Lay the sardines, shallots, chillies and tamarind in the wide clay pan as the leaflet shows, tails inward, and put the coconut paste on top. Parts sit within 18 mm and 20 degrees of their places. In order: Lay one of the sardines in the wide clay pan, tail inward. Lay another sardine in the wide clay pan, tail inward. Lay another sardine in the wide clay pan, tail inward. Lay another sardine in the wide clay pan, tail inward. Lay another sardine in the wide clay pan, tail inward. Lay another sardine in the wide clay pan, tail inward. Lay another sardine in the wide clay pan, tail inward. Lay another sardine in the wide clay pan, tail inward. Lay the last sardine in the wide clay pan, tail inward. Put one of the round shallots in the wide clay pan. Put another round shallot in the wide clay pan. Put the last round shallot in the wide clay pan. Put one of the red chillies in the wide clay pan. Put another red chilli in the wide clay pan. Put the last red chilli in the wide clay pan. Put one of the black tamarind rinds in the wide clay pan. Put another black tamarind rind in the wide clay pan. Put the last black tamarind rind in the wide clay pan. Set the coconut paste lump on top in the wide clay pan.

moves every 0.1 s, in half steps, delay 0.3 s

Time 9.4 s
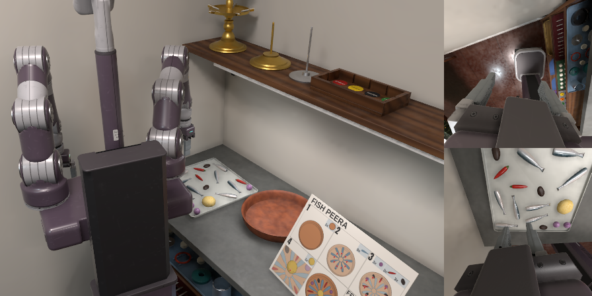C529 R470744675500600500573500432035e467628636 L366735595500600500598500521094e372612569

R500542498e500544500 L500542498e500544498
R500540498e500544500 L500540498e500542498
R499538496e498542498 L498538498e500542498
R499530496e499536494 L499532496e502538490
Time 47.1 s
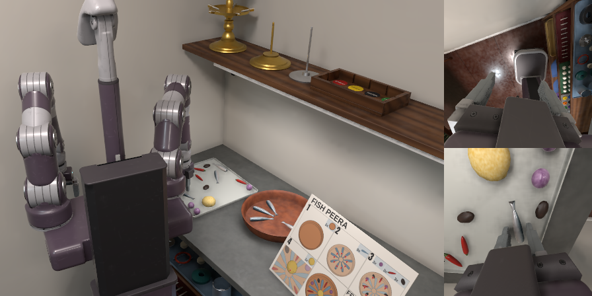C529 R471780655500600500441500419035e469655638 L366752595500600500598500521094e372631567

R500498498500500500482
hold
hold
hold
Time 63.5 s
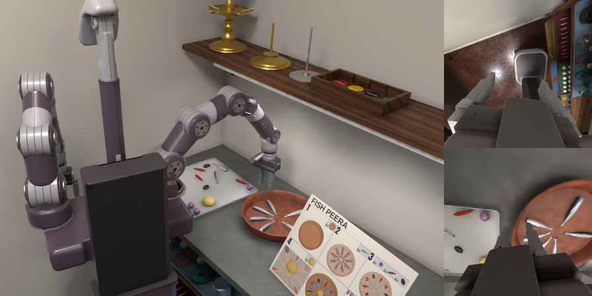C529 R555763650501600500582499443035e515657619 L366752595500600500598500521094e372631567

R400498582502450500500
R400498580502452500500
R401504578502458502500
R405510574500464502500
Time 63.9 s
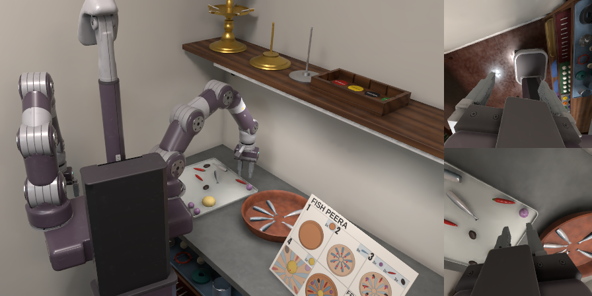C529 R534763667500600500597500476035e503656628 L366752595500600500598500521094e372631567

R421518565500472500500
R437524551502480500500
R461528530502488502500
R480524513502494502500
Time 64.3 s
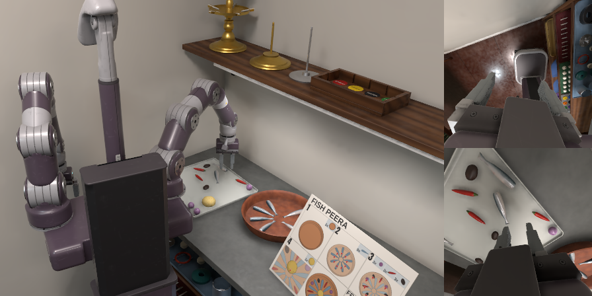C529 R514764683500600500600500506035e492659638 L366752595500600500598500521094e372631567

R491514503
hold
hold
hold
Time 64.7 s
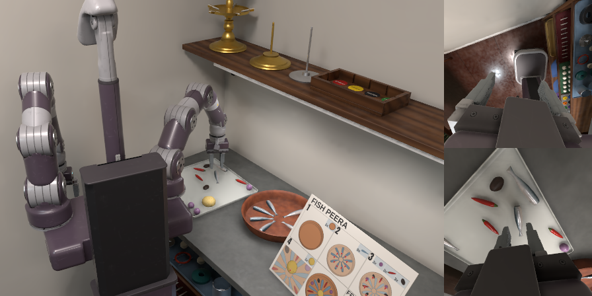C529 R506769691500600500599500516035e488665643 L366752595500600500598500521094e372631567

hold
R500498498
hold
hold
R501498496
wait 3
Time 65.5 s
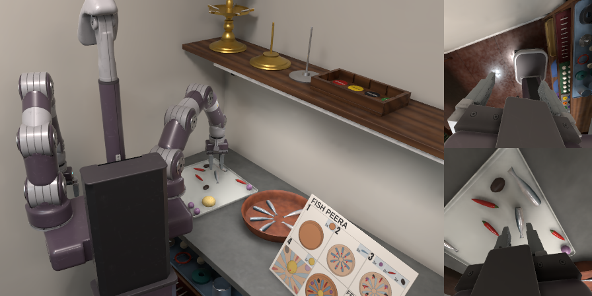C529 R505770691500600500599500517035e488665643 L366752595500600500598500521094e372631567

R502508500500504498500
R504522501500510498500
R504532501500512500500
R504534501500510500500
R502532498
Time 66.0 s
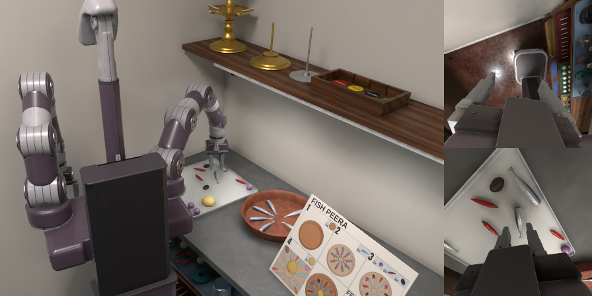C529 R506771691500600500599500516035e488666644 L366752595500600500598500521094e372631567

R501526496
R498516498
R498506498
R498502498
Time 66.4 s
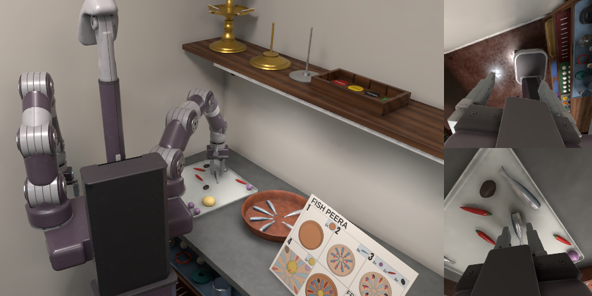C529 R507778692500600500600500509035e489672646 L366752595500600500598500521094e372631567

hold
R500498498500500500482
hold
hold
